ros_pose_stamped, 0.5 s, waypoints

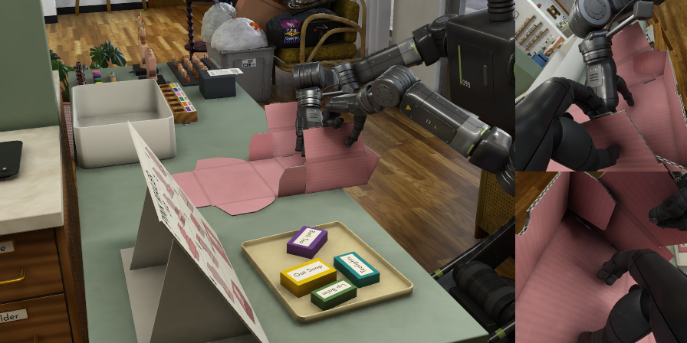R 547 3 17, 14 -1 -99, 13 99 1, 71, tips 14 3 124, 23 90 125, 7 89 125, -10 41 64, -22 40 58. L 510 90 118, 12 -29 -95, -37 88 -31, 38, tips 15 -20 125, 24 -73 125, 6 -73 125, -10 -40 66, -21 -39 60. Base. Camera 1069 1411 636, -24 -89 -39, -96 27 -3
right_pose: {position: {x: 0.5465, y: 0.0028, z: 0.0174}, orientation: {x: 0.064, y: 0.995, z: 0.001, w: 0.072}}
right_gripper: {position: 0.0715}
right_thumb: {thumb_x: 0.0143, thumb_y: 0.0032, thumb_z: 0.1244}
right_index: {index_x: 0.0234, index_y: 0.0900, index_z: 0.1248}
right_middle: {middle_x: 0.0066, middle_y: 0.0894, middle_z: 0.1250}
right_ring: {ring_x: -0.0095, ring_y: 0.0408, ring_z: 0.0643}
right_little: {little_x: -0.0215, little_y: 0.0398, little_z: 0.0579}
left_pose: {position: {x: 0.5104, y: 0.0902, z: 0.1178}, orientation: {x: -0.195, y: 0.968, z: -0.156, w: 0.032}}
left_gripper: {position: 0.0379}
left_thumb: {thumb_x: 0.0150, thumb_y: -0.0200, thumb_z: 0.1246}
left_index: {index_x: 0.0235, index_y: -0.0728, index_z: 0.1252}
left_middle: {middle_x: 0.0064, middle_y: -0.0731, middle_z: 0.1249}
left_ring: {ring_x: -0.0096, ring_y: -0.0401, ring_z: 0.0663}
left_little: {little_x: -0.0211, little_y: -0.0392, little_z: 0.0599}
base: {forward: 0.0000, left: 0.0000, turn_left: 0.000}

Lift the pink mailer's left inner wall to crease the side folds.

right_pose: {position: {x: 0.5459, y: 0.0001, z: 0.0017}, orientation: {x: 0.064, y: 0.995, z: -0.005, w: 0.071}}
right_gripper: {position: 0.0688}
right_thumb: {thumb_x: 0.0147, thumb_y: 0.0053, thumb_z: 0.1241}
right_index: {index_x: 0.0238, index_y: 0.0888, index_z: 0.1253}
right_middle: {middle_x: 0.0066, middle_y: 0.0888, middle_z: 0.1250}
right_ring: {ring_x: -0.0095, ring_y: 0.0408, ring_z: 0.0644}
right_little: {little_x: -0.0213, little_y: 0.0399, little_z: 0.0575}
left_pose: {position: {x: 0.5178, y: 0.1155, z: 0.1308}, orientation: {x: -0.188, y: 0.970, z: -0.149, w: 0.028}}
left_gripper: {position: 0.0361}
left_thumb: {thumb_x: 0.0151, thumb_y: -0.0215, thumb_z: 0.1243}
left_index: {index_x: 0.0236, index_y: -0.0727, index_z: 0.1248}
left_middle: {middle_x: 0.0064, middle_y: -0.0728, middle_z: 0.1251}
left_ring: {ring_x: -0.0097, ring_y: -0.0405, ring_z: 0.0661}
left_little: {little_x: -0.0205, little_y: -0.0387, little_z: 0.0600}
base: {forward: 0.0002, left: -0.0002, turn_left: 0.000}
